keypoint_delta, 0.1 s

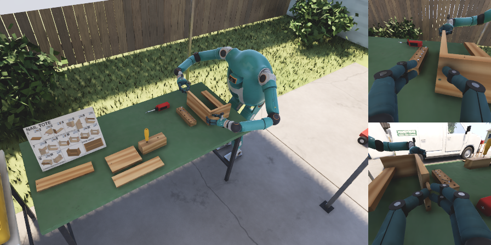R 79 1246 1729, 32 22 -92, -94 0 -33, 0, tips 0 -9 145, 12 10 147, -12 5 146. L 264 1240 1399, -67 25 70, 73 3 68, 50, tips 0 34 146, 12 -33 146, -12 -33 146. Base. Camera 1359, 3 68 73, 100 -5 0

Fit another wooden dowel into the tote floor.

R503501499499500499498501499t500502499i500496498m500500500 L500500501503500503496500496t500501500i500499500m500500500 B500500500
